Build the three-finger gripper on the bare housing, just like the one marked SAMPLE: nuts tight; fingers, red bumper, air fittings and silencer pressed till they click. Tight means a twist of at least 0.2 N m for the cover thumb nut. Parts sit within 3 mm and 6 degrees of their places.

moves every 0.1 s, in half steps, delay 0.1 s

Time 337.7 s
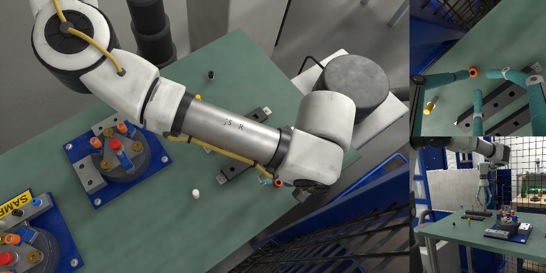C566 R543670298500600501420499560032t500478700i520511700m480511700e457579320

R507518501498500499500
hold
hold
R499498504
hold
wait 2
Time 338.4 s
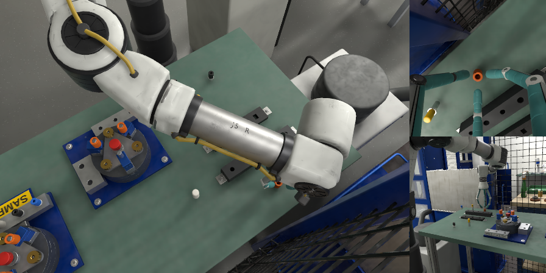C566 R545674298500600500420500560032t500478700i520511700m480511700e460581322

R497496503
hold
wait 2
R499512504
R500526506
R500534506
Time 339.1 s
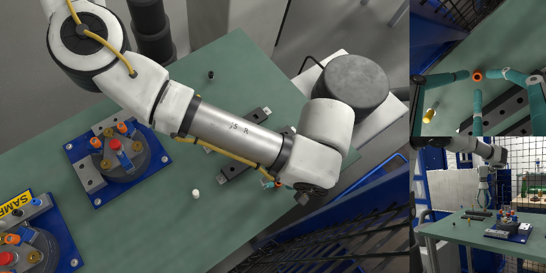C566 R544675298500600500420500560032t500478700i520511700m480511700e460581322

R499532504
R499522502
hold
hold
Rt500504500i497498500m502498500
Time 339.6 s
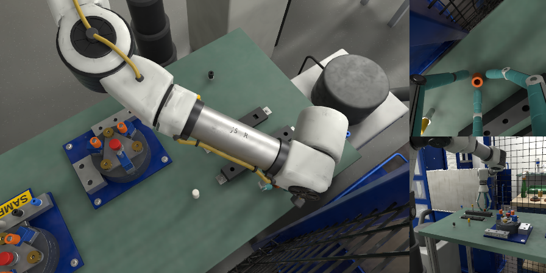C566 R545680298500600500420500560032t500478700i520511700m480511700e461584323

Rt500506500i495497500m504497500
Rt500506500i495497500m504497500
R499496504t500505500i495497500m504498500
Ri496498500m504498500
Rt500505498i494497498m506497498
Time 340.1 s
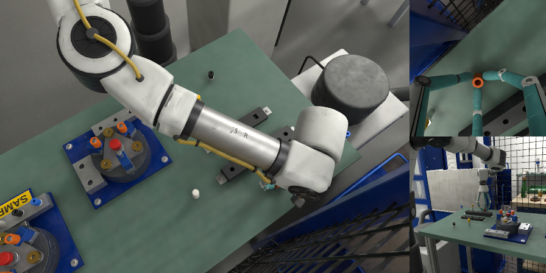C566 R545681298500600500420500560018t500485700i514507700m485508699e461584323

Rt500509497i489494496m511494496
Rt500510496i487493494m512493495
Rt500510497i487493495m513493495
Ri486493495m513492495
hold
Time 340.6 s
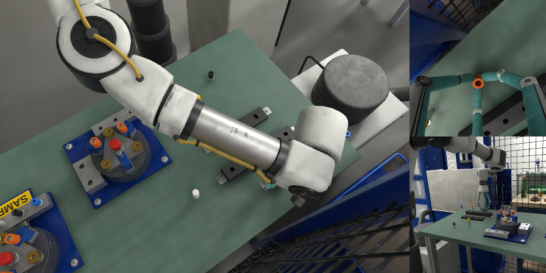C566 R545681298500600500420500560014t500488699i512506699m487507699e461584323

hold
R495476503m514493495
R486456504
R464436506
R436430511
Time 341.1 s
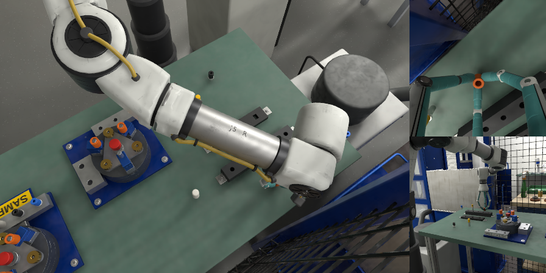C566 R544677298500600500420500560014t500488699i512507699m487507699e460583322

R406432514
R384436516
R370438520502490501500
R364440521502480501500
R363440522502472501500
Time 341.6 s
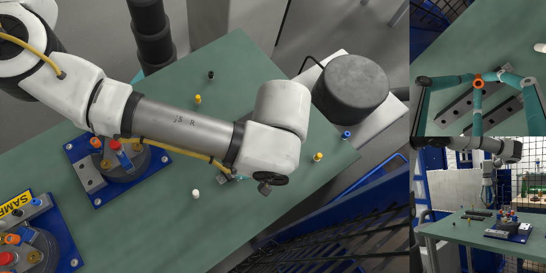C566 R524664300501600499419501559014t500488699i512507699m487507699e439576315

R362440519502470501500
R362440519502468501500
R364440521502468501500
R364440521502466501500
R364440521502466501500
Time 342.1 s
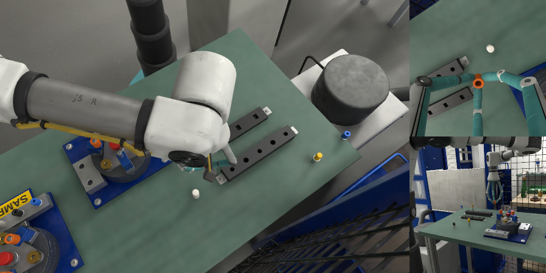C566 R497653303501600499408501540014t500488699i512507699m487508699e411568314

R364442521502466501500
R364442521502466501500
R365442519502466501500
R368444519502468501500
R375456520502468501500e393450567
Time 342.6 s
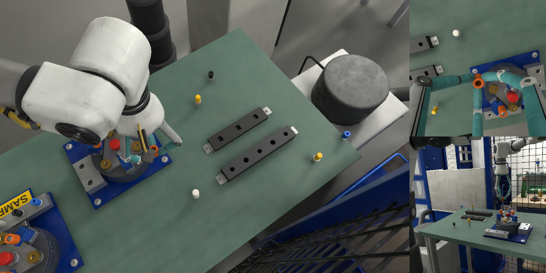C566 R470642306501600500402501518014t500488699i512507699m487508699e385556322

R388472517502468501500
R417500514502476501500
R448522508
R476524506
hold
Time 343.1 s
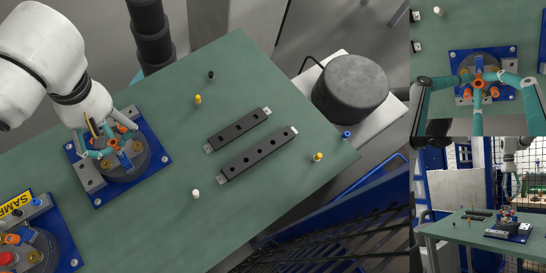C566 R451640308501600500400501501014t500488699i512507699m487508699e368548333

R497504503
hold
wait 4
R500498503t500508497i485493494
hold
hold
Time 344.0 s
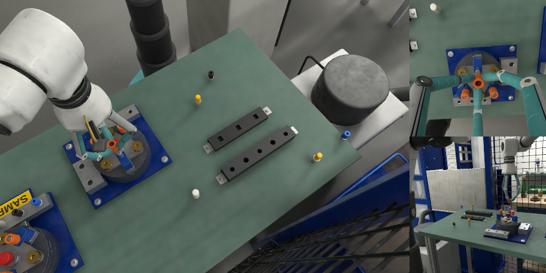C566 R451642308500600500400500501014t500488699i512507699m487508699e368548333

R502510501
R504522501
R504530501
R503532503
R500526503
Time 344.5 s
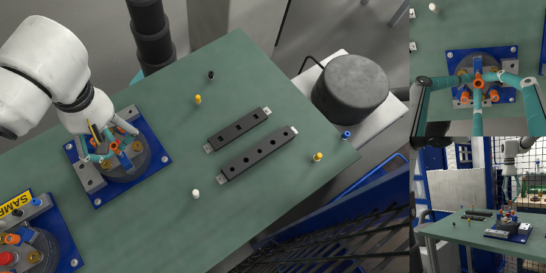C566 R451645308500600501400500501014t500488698i511507699m487507699e369549332

R500520503
R500516503t500508498m515493494
R500514503
R500514503
R500516503
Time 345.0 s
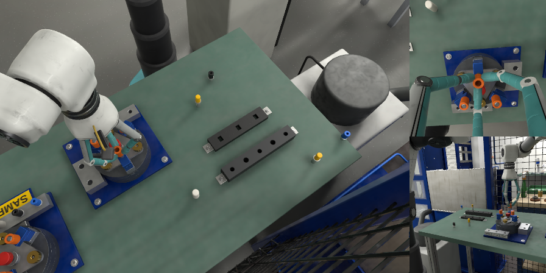C566 R451649308500600501400500501013t500488699i512507699m488507699e370549331

R499524504
R500526503
R500520503
hold
hold
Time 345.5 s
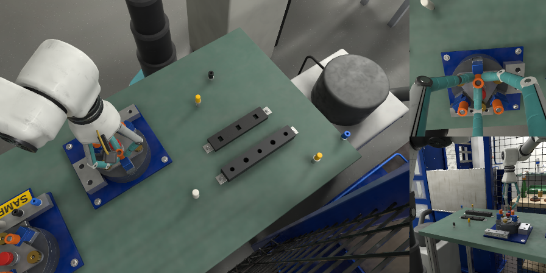C566 R451654308500600501400500501013t500488699i512506699m488507698e371550330

hold
hold
Rt500504499i493497498m507497498
Rt500499500i499500500m500500501
Ri501500500m499500500
Rt500498500i501501500m499500500
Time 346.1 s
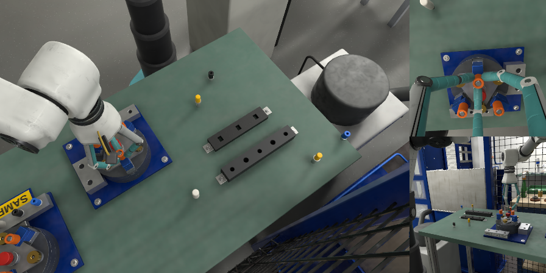C566 R451654308500600500400500501015t500488699i512507699m487508699e371550330

Rt500498500i502501500m499501499
Rt500497500i502501500m498501499
Rt500494500i505503500m495503500
Rt500494500
Rm498501501
hold
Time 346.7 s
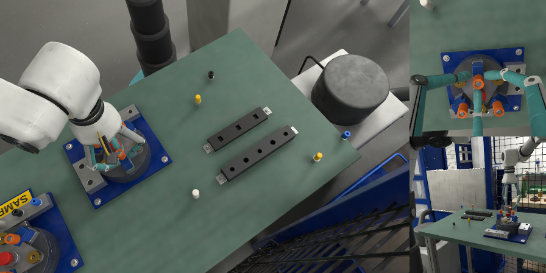C566 R451655308500600500400500501028t500480699i517510699m481511699e371550330

hold
hold
R500476503
R506456505i499499500m501499500
R530442508i500499500
R562444514498502499500i501500500
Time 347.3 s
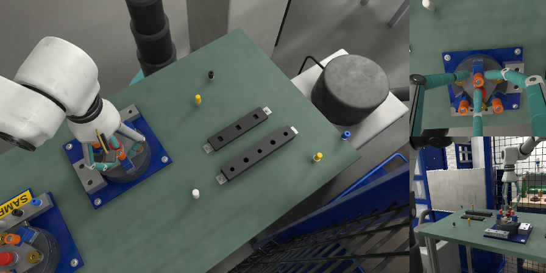C566 R452651308500600500400500501029t500479699i518510699m482511699e371549331

R596464517498504499500i501500500
R622486520498508499500
R636502522498508499500
R641512523498508496500
R642516524498508496500e617546450
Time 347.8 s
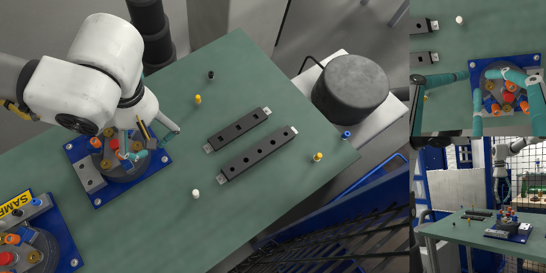C566 R472646311501600500400501504029t500479699i519510699m482510699e382556323

R642518524498508496500
R644518526498508496500
R644518526497508497500
R641518526495508496500
R641518526497508495500
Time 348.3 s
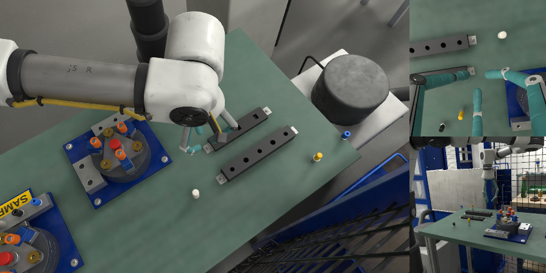C566 R501650315503600499401503510029t500479699i519510699m482510699e408565314

R641518526497508495500
R642518524498508496500
R642518524498508496500
R642518524498508496500
R642518524497508495500
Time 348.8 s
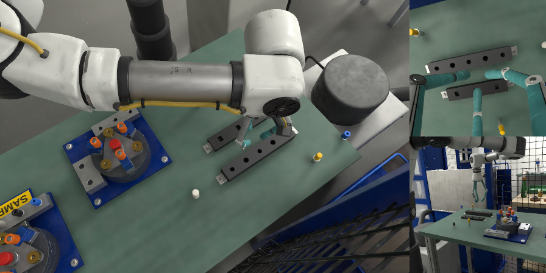C566 R530655320505600498401505515029t500479699i519510699m482510699e435572314

R642516524497508495500
R641518526497508495500
R641518526497508495500
R641518526
R642518524498506496500
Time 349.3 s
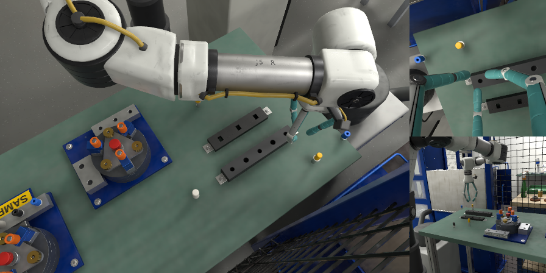C566 R558659324507600497402508521029t500479699i519510699m482510699e461577321

R641518523
R636522522
R621528522
R602536519
R569544514
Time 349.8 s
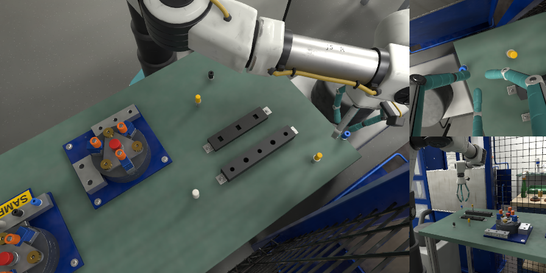C566 R585664329508600497403508523029t500479699i519510699m482510699e489578338

R540546508
R516536506
hold
hold
hold
